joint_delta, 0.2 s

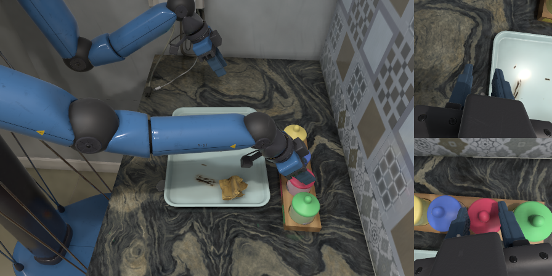R joints -14 44 39 0 -45 0, 789 -35 99, 61 16 -78, 25 -97 0, 45. L joints 13 8 111 6 -89 -11, 565 300 151, 50 0 -87, 0 -100 0, 32. Torso joints 775. Base. Camera 588 -517 752, -6 66 -75, 100 8 -1

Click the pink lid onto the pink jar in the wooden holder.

R500478558500465500500 L500499501500500500500 B500500500
